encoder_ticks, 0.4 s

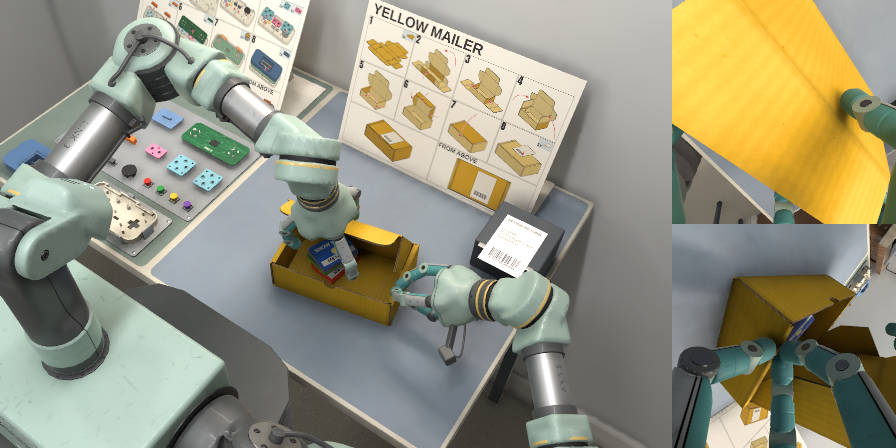R joints 49 54 -47 104 -88 80 101, 462 -154 80, -1 84 -55, -1 55 84, 3, tips 0 -16 146, 6 2 147, -6 2 147. L joints 108 8 -93 109 -120 105 69, 431 -41 156, 24 0 -97, 97 1 24, 102, tips 0 57 147, 52 -30 147, -52 -30 147. Torso joints 291. Base. Camera -108 -425 1015, 52 36 -78, 57 -82 0
2610,2663,1515,3230,1052,2955,3192,3,0,-16,146,6,2,147,-6,2,147,3278,2139,990,3288,685,3238,2829,102,0,57,147,52,-30,147,-52,-30,147,291,0,0,2048

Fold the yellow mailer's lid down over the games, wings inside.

2634,2670,1517,3202,1064,2988,3166,0,0,-12,146,4,2,146,-3,2,147,3278,2139,990,3289,684,3238,2829,104,0,60,147,52,-30,147,-52,-30,147,291,0,0,2048
